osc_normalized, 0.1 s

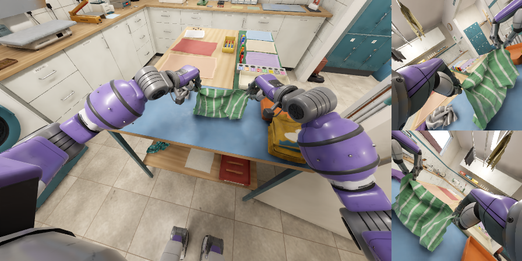R 570 -105 175, 47 21 -86, 78 36 51, 0, tips 15 44 122, 20 57 125, 4 53 123, -12 52 122. L 572 107 175, 46 -22 -86, -78 36 -51, 0, tips 15 -41 125, 21 -52 126, 4 -48 124, -13 -47 121. Base. Camera 121 16 500, 58 13 -80, 21 -98 0

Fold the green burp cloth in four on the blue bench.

[-0.086, -0.001, -0.080, 0.003, -0.015, -0.001, 1.00, 0.000, 0.000, 0.000, 0.000, 0.000, 0.000, 0.000, 0.000, 0.000, 0.000, 0.000, 0.000, -0.088, 0.003, -0.076, -0.005, -0.019, 0.000, 1.00, 0.000, 0.000, 0.000, 0.000, 0.000, 0.000, 0.000, 0.000, 0.000, 0.000, 0.000, 0.000, 0.000, 0.000, 0.000]
